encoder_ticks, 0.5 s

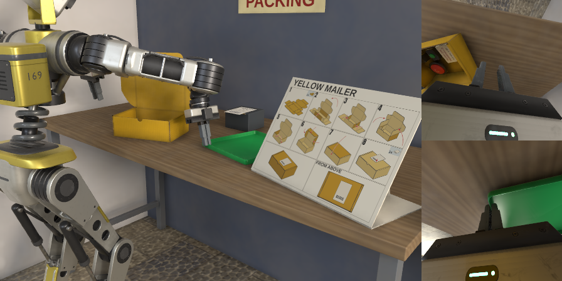R joints 65 64 -81 107 69 -96 158, 378 -355 22, -13 -27 -96, 91 -41 -1, 3. L joints 91 49 -90 132 80 -85 68, 358 139 139, 20 -6 -98, 27 96 0, 26. Torso joints 385. Base. Camera -771 -1086 438, 81 51 -29, 53 -85 -1
2784,2774,1122,3264,2834,959,3843,3,3085,2606,1020,3548,2956,1079,2820,26,385,0,0,2048

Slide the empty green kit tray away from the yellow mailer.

2825,2643,1146,2952,2817,973,3654,0,3086,2605,1020,3546,2957,1078,2819,26,385,0,0,2048
